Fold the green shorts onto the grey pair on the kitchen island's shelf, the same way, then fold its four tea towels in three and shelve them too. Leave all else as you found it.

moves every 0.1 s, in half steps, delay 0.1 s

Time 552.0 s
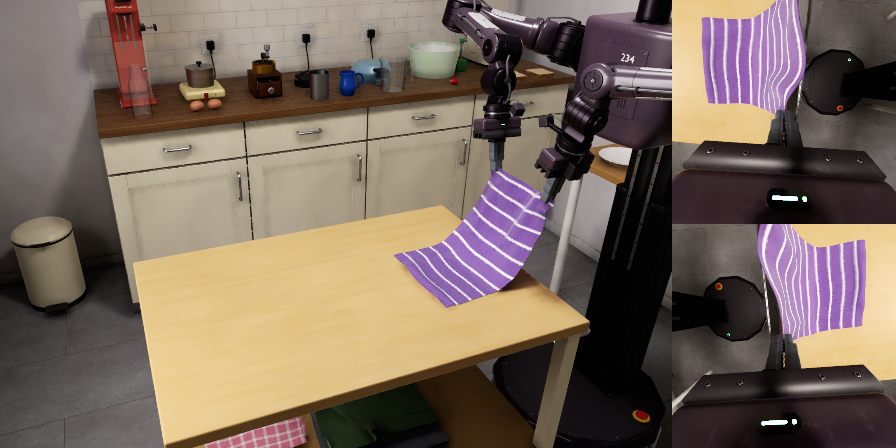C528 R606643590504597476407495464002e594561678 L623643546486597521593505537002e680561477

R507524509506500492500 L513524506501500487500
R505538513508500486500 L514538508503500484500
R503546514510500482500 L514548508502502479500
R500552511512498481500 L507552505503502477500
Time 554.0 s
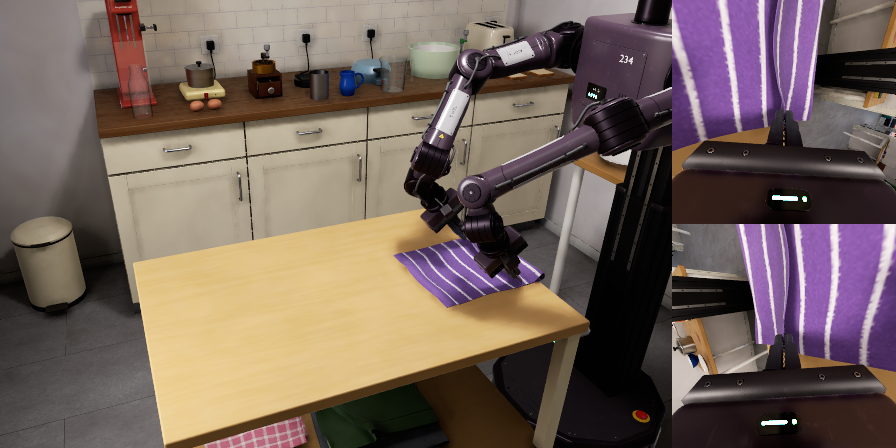C528 R590690587564577510428563472002e595590620 L610690541554576536572436528002e635589520

R502500501500500500500
hold
L506500501
hold
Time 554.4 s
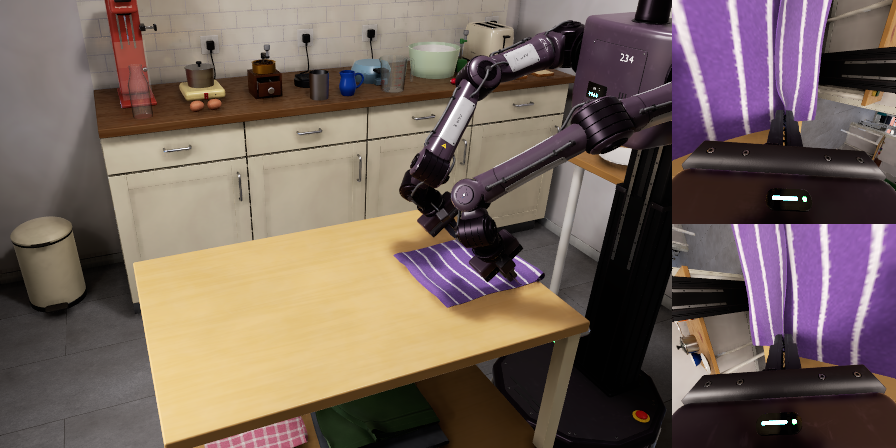C528 R589690586564576510429564471002e596591618 L609690541554576536572436528002e634590521

hold
R505498504 L508498501
R506498507
L508498501
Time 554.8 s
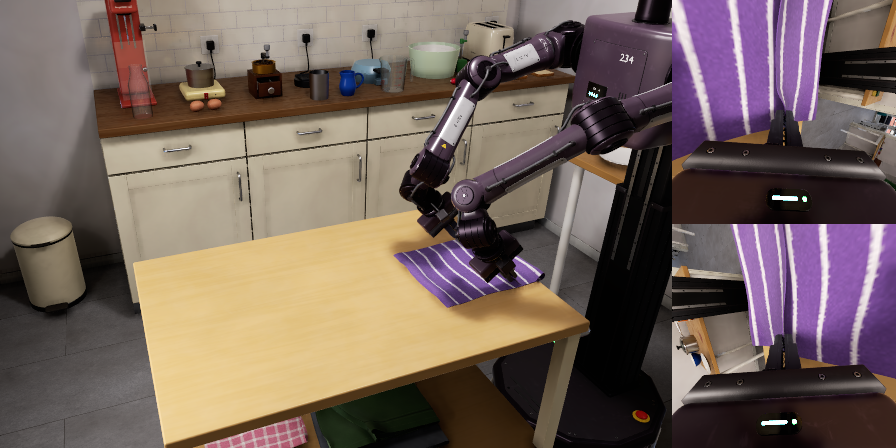C528 R589690586564576510429564472002e596591619 L609691541554576536572436528002e634590521

hold
hold
hold
R512490503498500504500 L513492501499498502500
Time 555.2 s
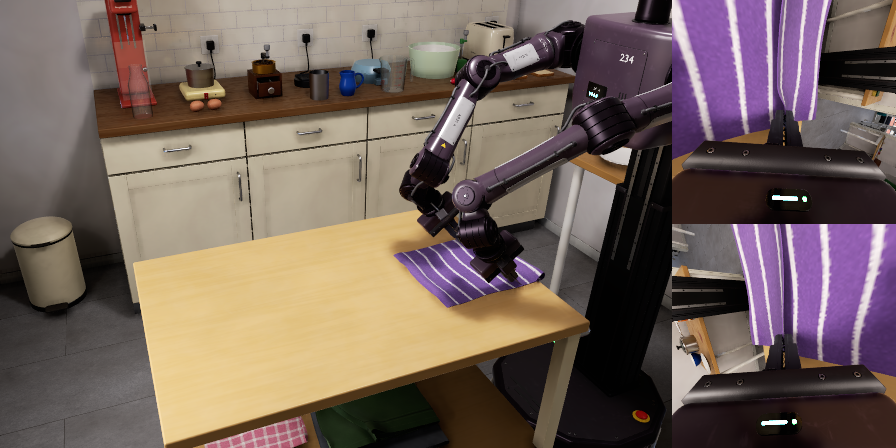C528 R589690587564576510429564472002e596591619 L609691541554576536572436528002e634590520

R519480506497500507500e475468548 L517480501497498507500
R527466508494502513500 L519466502496498514500
R533456505493502517500 L523456503495498517500
R530452506489502519500 L524452504494498519500
